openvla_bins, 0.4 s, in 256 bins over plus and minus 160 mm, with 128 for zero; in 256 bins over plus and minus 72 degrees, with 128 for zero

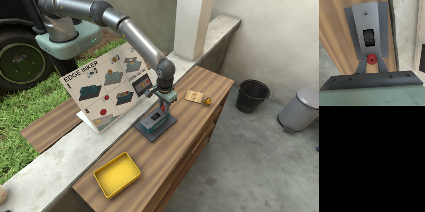R 23 6 860, 0 66 75, -68 -55 48, 29. Base. Camera 732, 0 -66 -75

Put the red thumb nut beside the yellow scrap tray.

128 127 127 128 72 64 0 128 128 128
